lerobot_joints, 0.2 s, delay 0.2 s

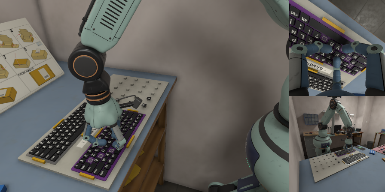R joints -19 34 104 -7 39 -67, 423 148 24, -8 -5 -100, -3 100 -5, 26, tips 0 -21 133, 18 10 133, -18 10 133. Torso joints 249. Base. Camera 180 513 435, 31 -80 -52, -94 -35 -2
{"j1.pos": -18.9, "j2.pos": 33.8, "j3.pos": 104.4, "j4.pos": -6.9, "j5.pos": 38.7, "j6.pos": -67.3, "grip.pos": 18, "thumb_x.pos": 0.0, "thumb_y.pos": -20.7, "thumb_z.pos": 132.6, "index_x.pos": 18.4, "index_y.pos": 10.2, "index_z.pos": 132.7, "middle_x.pos": -18.0, "middle_y.pos": 10.2, "middle_z.pos": 132.5, "t1.pos": 248.9, "forward.pos": 0.0, "left.pos": 0.0, "turn_left.pos": 0.0}

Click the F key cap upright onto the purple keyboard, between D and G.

{"j1.pos": -18.7, "j2.pos": 36.5, "j3.pos": 103.0, "j4.pos": -7.3, "j5.pos": 40.5, "j6.pos": -67.1, "grip.pos": 18, "thumb_x.pos": 0.0, "thumb_y.pos": -20.9, "thumb_z.pos": 132.7, "index_x.pos": 18.2, "index_y.pos": 9.8, "index_z.pos": 132.7, "middle_x.pos": -17.6, "middle_y.pos": 10.0, "middle_z.pos": 132.5, "t1.pos": 248.9, "forward.pos": 0.0, "left.pos": 0.0, "turn_left.pos": 0.0}
